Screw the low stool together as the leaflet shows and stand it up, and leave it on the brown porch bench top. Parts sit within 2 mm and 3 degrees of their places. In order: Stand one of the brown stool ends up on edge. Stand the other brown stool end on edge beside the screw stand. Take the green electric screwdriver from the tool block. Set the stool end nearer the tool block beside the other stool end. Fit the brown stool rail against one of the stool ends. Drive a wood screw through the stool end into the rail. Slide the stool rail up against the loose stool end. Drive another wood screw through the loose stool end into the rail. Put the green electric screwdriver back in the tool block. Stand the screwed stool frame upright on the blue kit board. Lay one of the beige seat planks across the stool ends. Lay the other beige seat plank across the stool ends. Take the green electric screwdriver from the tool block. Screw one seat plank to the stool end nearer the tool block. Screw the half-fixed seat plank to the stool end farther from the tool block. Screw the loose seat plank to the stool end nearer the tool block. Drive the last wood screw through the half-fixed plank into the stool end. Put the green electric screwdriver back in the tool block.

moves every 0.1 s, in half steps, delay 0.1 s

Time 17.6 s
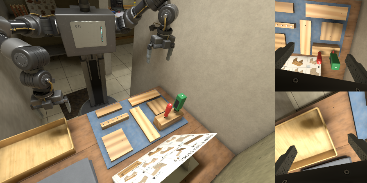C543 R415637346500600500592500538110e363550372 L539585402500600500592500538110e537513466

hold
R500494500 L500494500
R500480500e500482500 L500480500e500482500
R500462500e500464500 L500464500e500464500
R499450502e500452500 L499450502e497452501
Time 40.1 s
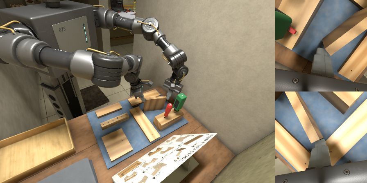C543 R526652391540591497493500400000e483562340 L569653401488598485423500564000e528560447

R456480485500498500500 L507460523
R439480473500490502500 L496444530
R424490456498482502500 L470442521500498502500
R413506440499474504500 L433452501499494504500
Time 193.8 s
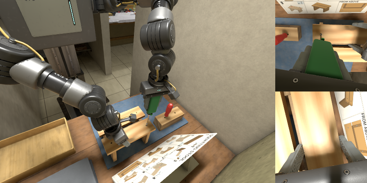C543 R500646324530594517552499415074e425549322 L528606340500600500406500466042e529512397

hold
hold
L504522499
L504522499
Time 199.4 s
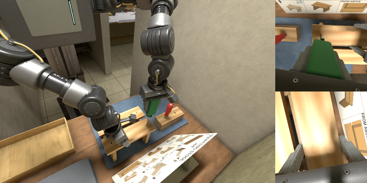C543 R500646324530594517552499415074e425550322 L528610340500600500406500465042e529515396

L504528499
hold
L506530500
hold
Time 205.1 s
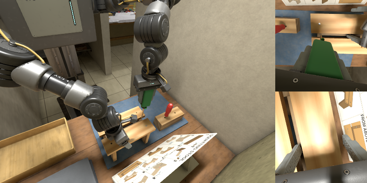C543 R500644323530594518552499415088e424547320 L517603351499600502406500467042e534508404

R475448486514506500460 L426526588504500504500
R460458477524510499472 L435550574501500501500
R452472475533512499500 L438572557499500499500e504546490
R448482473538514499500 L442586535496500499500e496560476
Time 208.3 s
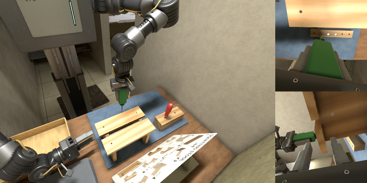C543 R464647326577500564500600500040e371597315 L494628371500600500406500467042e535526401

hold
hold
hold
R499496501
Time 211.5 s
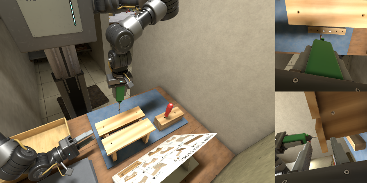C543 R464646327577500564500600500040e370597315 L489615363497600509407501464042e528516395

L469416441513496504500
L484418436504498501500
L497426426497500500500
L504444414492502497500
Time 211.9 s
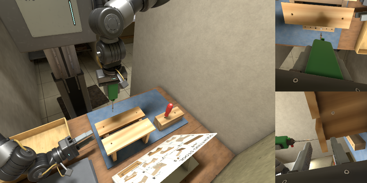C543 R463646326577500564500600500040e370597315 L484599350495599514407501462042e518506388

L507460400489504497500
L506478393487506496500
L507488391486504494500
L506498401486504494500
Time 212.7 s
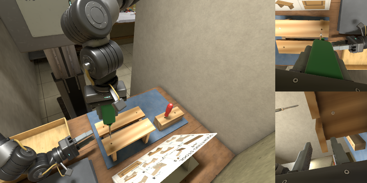C543 R463646326577500564500600500040e370597315 L487595316500600501406500467042e497508375

L500506497497500500500
hold
L500498503
hold
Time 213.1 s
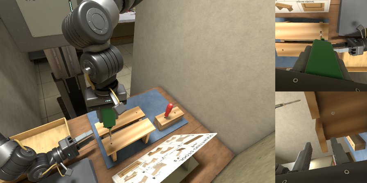C543 R463646326577500564500600500040e370597315 L487596315500600500406500467042e497509375

hold
L500498500
L501500499
L500508500
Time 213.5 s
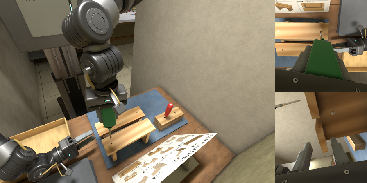C543 R463646326577500564500600500040e370597315 L487596315500600500406500467042e497509375

L500518500
L499522501
L500518500
L500514500
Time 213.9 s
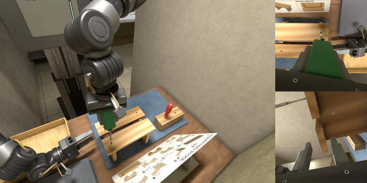C543 R463646326577500564500600500040e370597315 L487601315500600500406500467042e497512374

L501512501
L500512503
L500514503
L499514501
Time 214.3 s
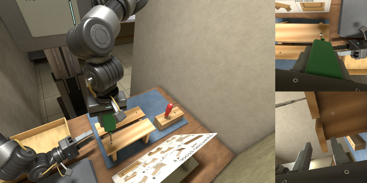C543 R463646326577500564500600500040e370597315 L487604315500600500406500467042e498514374

L500512500
hold
L499502501
hold
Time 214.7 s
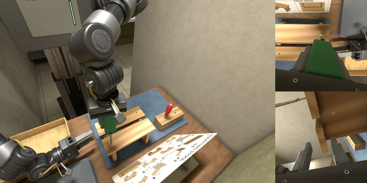C543 R463646326577500564500600500040e370596315 L487605315500600500406500467042e498515373

hold
R500500500
L501504501
L503510500
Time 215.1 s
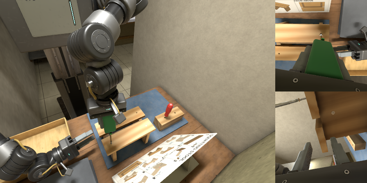C543 R463646326577500564500600500040e370597315 L487605315500600500406500467042e498515373

L501518499
L501524499
L501528499
hold
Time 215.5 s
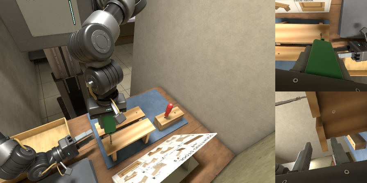C543 R463645327577500564500600499040e370596315 L487606315500600499406500466042e497516373

hold
L506528497
L503530497
L503530497
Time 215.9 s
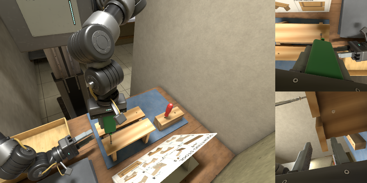C543 R463646327577500564500600499040e370597315 L487606315499600500406499466042e497516373

hold
hold
L504530496
hold
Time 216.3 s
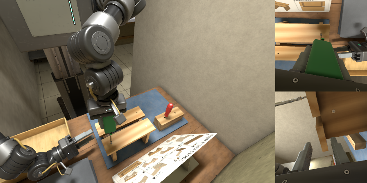C543 R463646327577500564500600499040e370597315 L487606315499600500406500466042e497517373

hold
L503530497
hold
hold
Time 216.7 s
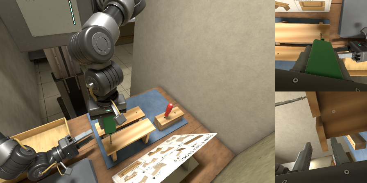C543 R463645327577500564500600499040e370597315 L487607315500600500406500466042e497517373

hold
hold
hold
hold
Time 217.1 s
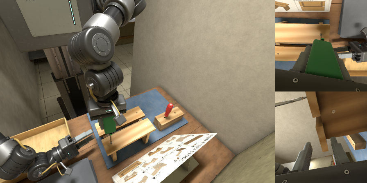C543 R463646327577500564500600499040e370597315 L487607315500600500406500466042e497517373

hold
L504526496
L506526497
L504528496
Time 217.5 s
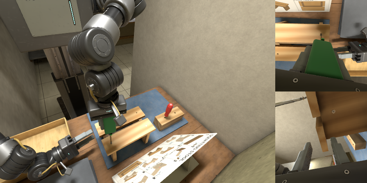C543 R463645327577500564500600499040e370597315 L487607315499600500406499466042e497517373

hold
hold
hold
L504526496
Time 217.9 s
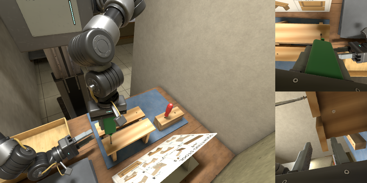C543 R463645327577500564500600499040e370597315 L487608315499600500406499466042e497518372

hold
L504526499
L504526499
hold
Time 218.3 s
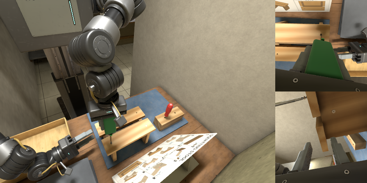C543 R463645327577500564500600499040e370597315 L487608315499600500406499466042e497518373

L504526496
L504526496
hold
L503526497
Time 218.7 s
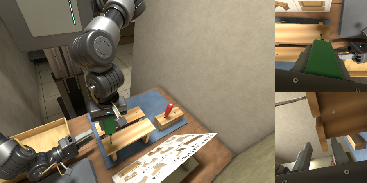C543 R463645327577500564500600499040e370597315 L487608315499600500406499466042e497518372

hold
hold
L504526499
hold
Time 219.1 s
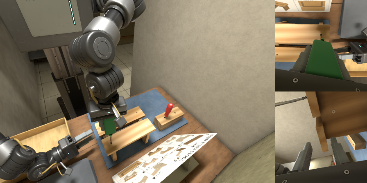C543 R463645327577500564500600499040e370597315 L487609315499600500406499466042e497518372

L503526497
hold
hold
L503526497
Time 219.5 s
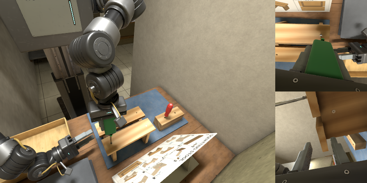C543 R463645327577500564500600499040e370597315 L487609315499600500406499466042e497519372

hold
L504526499
hold
L504526499
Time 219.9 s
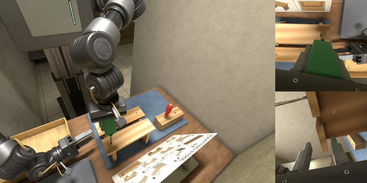C543 R463645327577500564500600499040e370597315 L487609315499600500406499466042e497519372

L504526496
hold
L503526497
hold
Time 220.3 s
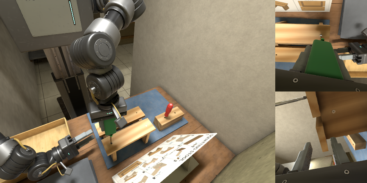C543 R463645327577500564500600499040e370597315 L487610315499600500406499465042e497519372

L504528499
hold
hold
L503528497
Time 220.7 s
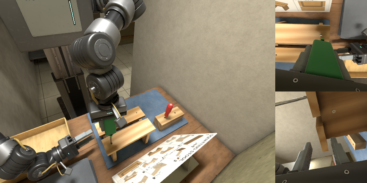C543 R463645327577500564500600499040e370597315 L487610315499600500406499465042e497519372

hold
L503528497
hold
L504528499
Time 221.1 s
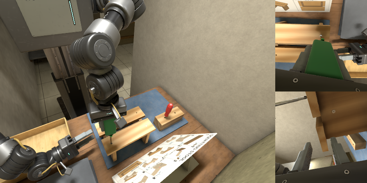C543 R463645327577500564500600499040e370597315 L487610315499600500406499465042e497519372

hold
L504528499
hold
L503528497
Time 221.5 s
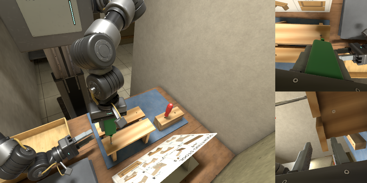C543 R463645327577500564500600499040e370597315 L487610315499600500406499465042e497519372

L503528497
L503528497
L504530499
hold
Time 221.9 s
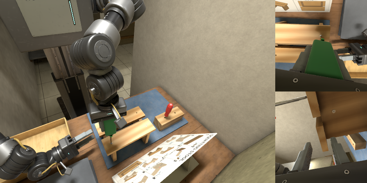C543 R463645327577500564500600499040e370597315 L487610315499600500406499465042e497520372

hold
L503530497
hold
L503530497
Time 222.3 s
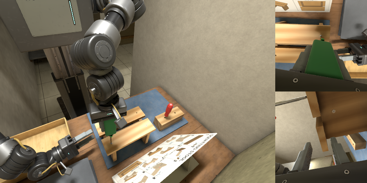C543 R463645327577500564500600499040e370597315 L487611315499600500406499465042e497520372

hold
hold
hold
hold
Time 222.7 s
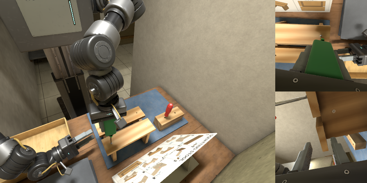C543 R463645327577500564500600499040e370597315 L487611315500600500406499465042e497520372

hold
hold
hold
L504528499
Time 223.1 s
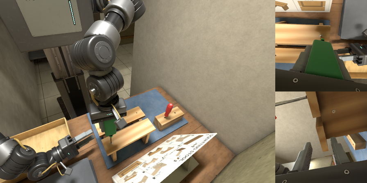C543 R463645327577500564500600499040e370597315 L487611315499600500406499465042e497520372

hold
hold
L503528497
hold
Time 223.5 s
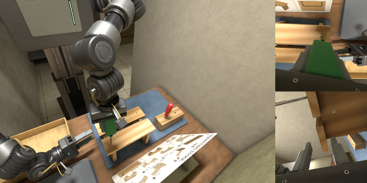C543 R463645327577500564500600499040e370597315 L487611315499600500407499465042e497520372

hold
hold
L503522500
L503516500
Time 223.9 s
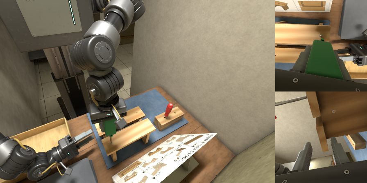C543 R463645327577500564500600499040e370597315 L487611315500600500406500465042e497520372

L501510501
L501502501
L501486501
L500470506
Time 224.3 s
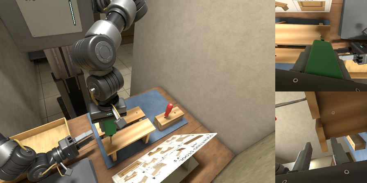C543 R463646326577500564500600500040e370597315 L487610315499600500406499466042e498519373

L497464531501502499500e520458517
L494470562e544456530
L496484592504500499500e564468541
L496494606506502500500
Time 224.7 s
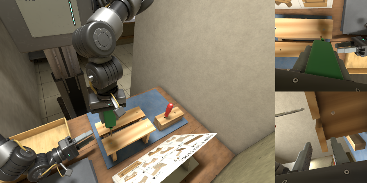C543 R463646326577500564500600500040e370597315 L486605326501600501405501467042e506511378

L493502612
L492504610504500501500
L492512610
L493524606
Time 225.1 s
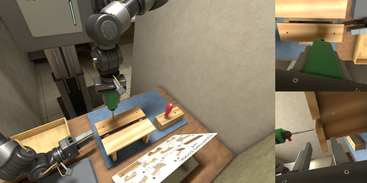C543 R463646326577500564500600500040e370597315 L485606348501600503405502468042e519510388

L500546593500500500500
L507566578497500500500e540544525
L513578555496498501500e535554521
L516576538496498501500e524556516
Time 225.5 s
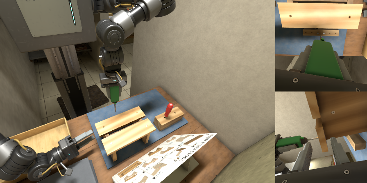C543 R463646326577500564500600500040e370596315 L486619364501600501405501468042e528518394

L510562521
L503542511
L500520503
hold
